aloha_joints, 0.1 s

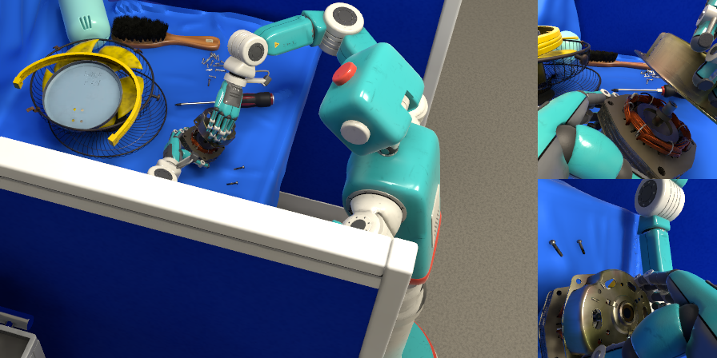R joints 111 50 -88 98 -59 58 105, 406 -75 95, 44 17 -88, -33 94 2, 63, tips 11 -7 81, 13 70 81, 3 69 84, -8 69 81, -18 65 69. L joints 72 4 -29 46 94 -77 -10, 444 -48 41, -53 -66 -54, -71 69 -14, 63, tips 9 14 79, 14 -74 79, 2 -75 81, -10 -73 80, -19 -67 69. Torso joints 166. Camera 67 981 1457, 12 -57 -81, -96 -27 4
[1.263, 0.072, -0.510, 0.804, 1.636, -1.351, -0.177, 1.00, 0.009, 0.014, 0.079, 0.014, -0.074, 0.079, 0.002, -0.075, 0.081, -0.010, -0.073, 0.080, -0.019, -0.067, 0.069, 1.935, 0.874, -1.543, 1.710, -1.021, 1.018, 1.826, 1.00, 0.011, -0.007, 0.081, 0.013, 0.070, 0.081, 0.003, 0.069, 0.084, -0.008, 0.069, 0.081, -0.018, 0.065, 0.069, 0.166]

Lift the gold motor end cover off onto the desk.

[1.263, 0.072, -0.511, 0.804, 1.636, -1.353, -0.176, 1.00, 0.009, 0.016, 0.077, 0.014, -0.078, 0.077, 0.002, -0.078, 0.079, -0.010, -0.076, 0.078, -0.019, -0.069, 0.067, 1.950, 0.888, -1.542, 1.700, -0.989, 1.079, 1.835, 0.81, 0.007, 0.012, 0.082, 0.014, 0.062, 0.083, 0.002, 0.050, 0.083, -0.007, 0.060, 0.082, -0.018, 0.065, 0.070, 0.166]
